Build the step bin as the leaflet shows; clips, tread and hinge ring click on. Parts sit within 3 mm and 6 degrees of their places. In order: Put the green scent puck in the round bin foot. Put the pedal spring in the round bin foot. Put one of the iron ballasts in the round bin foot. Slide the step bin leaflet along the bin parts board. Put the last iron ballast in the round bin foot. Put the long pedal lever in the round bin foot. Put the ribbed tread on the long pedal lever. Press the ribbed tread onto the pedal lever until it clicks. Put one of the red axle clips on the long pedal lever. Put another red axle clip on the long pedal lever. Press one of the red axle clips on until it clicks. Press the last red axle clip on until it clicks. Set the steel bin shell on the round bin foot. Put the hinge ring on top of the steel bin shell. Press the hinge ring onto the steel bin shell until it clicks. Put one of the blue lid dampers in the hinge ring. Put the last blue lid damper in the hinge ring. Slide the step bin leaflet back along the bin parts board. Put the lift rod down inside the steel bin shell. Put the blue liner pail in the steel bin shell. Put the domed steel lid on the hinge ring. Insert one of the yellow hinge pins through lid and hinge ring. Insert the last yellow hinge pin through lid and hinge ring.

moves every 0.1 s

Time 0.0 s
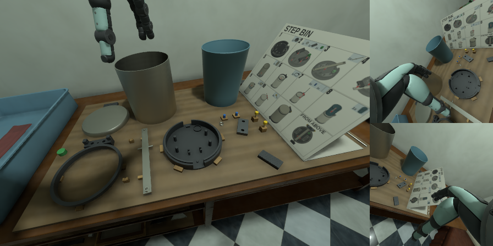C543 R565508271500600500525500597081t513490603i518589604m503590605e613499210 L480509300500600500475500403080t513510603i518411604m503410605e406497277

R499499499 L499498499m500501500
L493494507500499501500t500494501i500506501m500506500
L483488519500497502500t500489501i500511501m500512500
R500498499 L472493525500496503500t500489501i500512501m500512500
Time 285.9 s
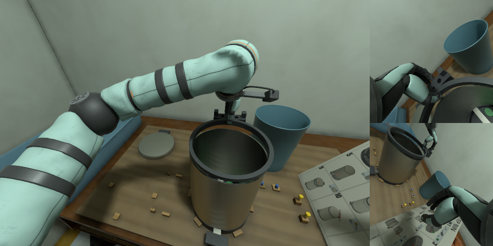C535 R597554272500600500475500597022t513523604i517557605m503556605e612514177 L530558338502600506472506404026t513481604i518442605m503442605e450535311

L499505499
L499503498499501500500
L498501497
L498501498498500501500
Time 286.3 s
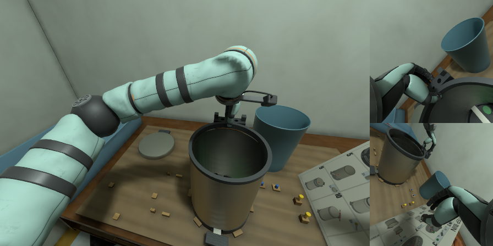C535 R597554272500600500475500597022t513523604i517557605m503556605e612514177 L530561338501600504470504405026t513481604i518442605m503442605e450537311

L498501499
L499501499499500500500
L499502499499500500500
L499502500498500500500
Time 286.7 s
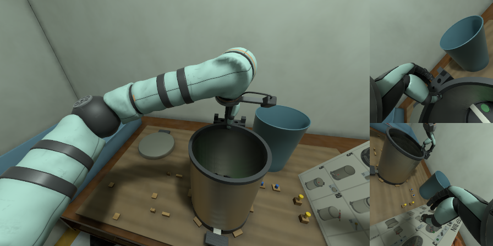C535 R597554272500600500475500597022t513523604i517557605m503556605e612514177 L530562338500600502470502405026t513481604i518442605m503442605e450537311

L499502500498500501500
L499503500498500501500
L499504500498500500500
L499505500498500500500
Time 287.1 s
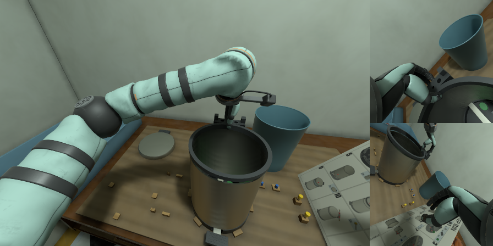C535 R597554272500600500475500597022t513523604i517557605m503556605e612514177 L530563338499600500470499404026t513481604i518442605m503442605e451537312

hold
hold
hold
L499505500
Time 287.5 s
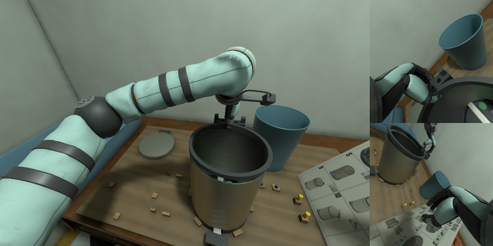C535 R597554272500600500475500597022t513523604i517557605m503556605e612514177 L530563338499600498470498404026t513481604i518442605m503442605e451538312

hold
L499505500501500499500
hold
L498505499501500499500
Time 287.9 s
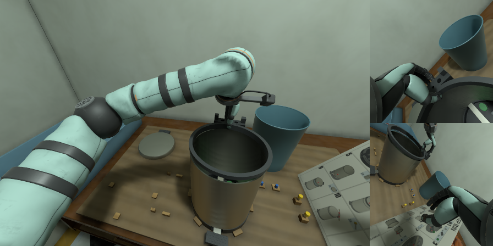C535 R597554272500600500475500597022t513523604i517557605m503556605e612514178 L531563339500600499470499404026t513481604i518442605m503442605e451538312

hold
L499505499501500499500
hold
L498505499501500499500
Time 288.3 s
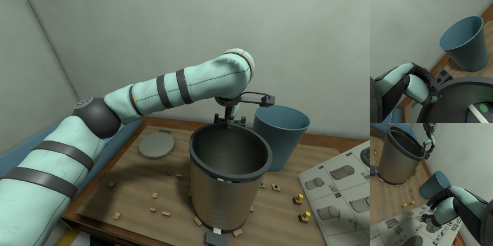C535 R597554272500600500475500597022t513523604i517557605m503556605e612514177 L530563338502600501470501404026t513481604i518442605m503442605e450538312

hold
hold
L500506500
hold
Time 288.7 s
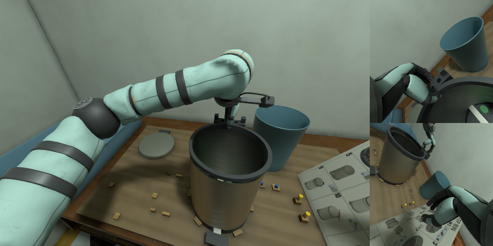C535 R597554272500600500475500597022t513523604i517557605m503556605e612514177 L530563338502600502470502405026t513481604i518442605m503442605e450539312

hold
L499506499500500499500
hold
L498506499500500499500
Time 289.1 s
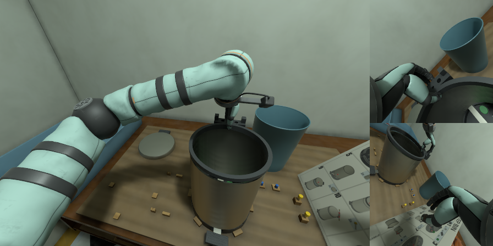C535 R597554272500600500475500597022t513523604i517557605m503556605e613514178 L531563338503600502470503405026t513481604i518442605m503442605e449539312

hold
hold
L499501499t501474491i498518494m501510497
L499495499
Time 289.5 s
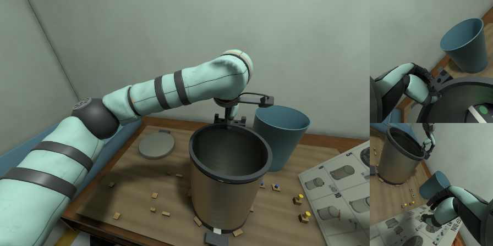C535 R597554272500600500475500597022t513523604i517557605m503556605e612514177 L530562338504600502470503405026t513481604i518442605m503442605e449538312

L498491500
L498488499
L498490498
hold
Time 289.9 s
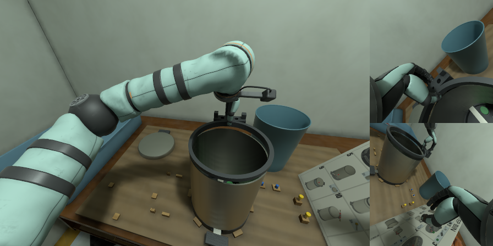C535 R597554271500600500475500597022t513523604i517557605m503556605e612514176 L530559338504600502470503404026t512481604i516442605m503442605e449536311

hold
hold
hold
hold
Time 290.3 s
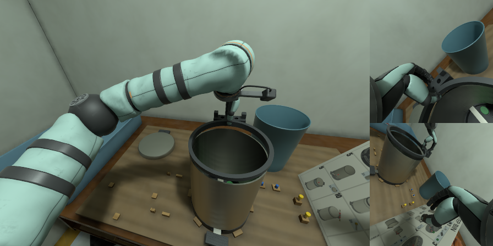C535 R597554272500600500475500597022t513523604i517557605m503556605e612514177 L530559338504600502470503404026t512481604i516442605m503442605e449536311

L499500499501500501500
L500502499502501501500
L500503499502501501500
L499503499501500502500
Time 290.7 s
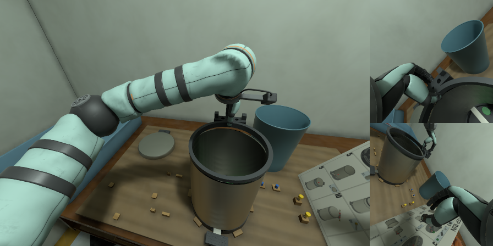C535 R597554272500600500475500597022t513523604i517557605m503556605e612514177 L531560338502600504470505405026t512481604i516442605m503442605e449537311

L499502498
L499501498
L498501498499500500500
L498502499
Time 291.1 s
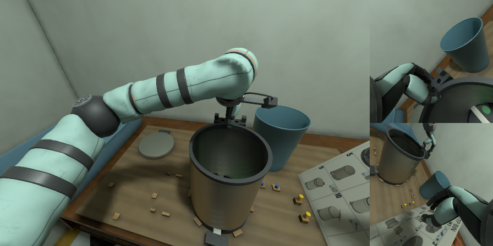C535 R597554272500600500475500597022t513523604i517557605m503556605e612514177 L531562337501600504470504405026t512481604i516442605m503442605e450537311

L499502500498500500500
L499502500
L499502499498500501500
L499501499498500501500
